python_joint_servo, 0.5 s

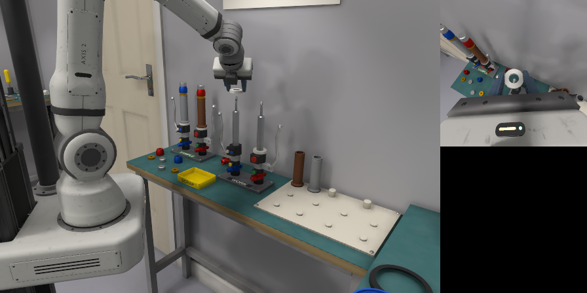R joints -21 2 121 -120 -37 91, 478 288 315, 28 67 -69, 92 -39 -1, 39. Torso joints 419. Camera 223 -719 499, 18 92 -35, 98 -20 0
arm.servo_j([-0.375, 0.037, 2.116, -2.101, -0.644, 1.593])
arm.gripper.move(0.039)
torso.move(0.419)

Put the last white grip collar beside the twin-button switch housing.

arm.servo_j([-0.378, 0.096, 2.174, -1.953, -0.590, 1.414])
arm.gripper.move(0.030)
